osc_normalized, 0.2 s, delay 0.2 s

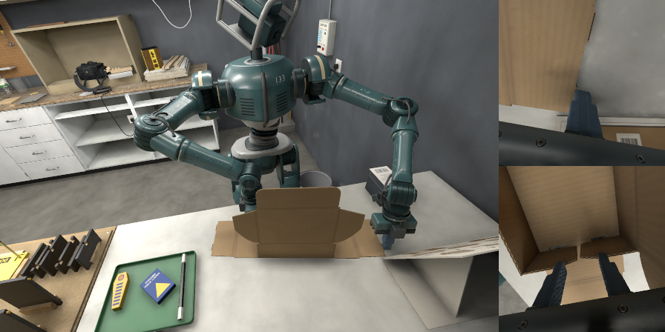R 432 -102 84, 2 0 -100, 98 -18 2, 44. L 548 303 13, 14 -1 -99, 19 98 2, 0. Base. Camera 926 -128 711, -79 4 -61, 13 99 -10

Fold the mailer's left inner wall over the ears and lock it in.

[0.000, 0.000, 0.000, 0.000, 0.000, 0.000, 0.17, -0.010, -0.017, 0.091, -0.051, 0.006, 0.006, 1.00, 0.000, 0.000, 0.000]
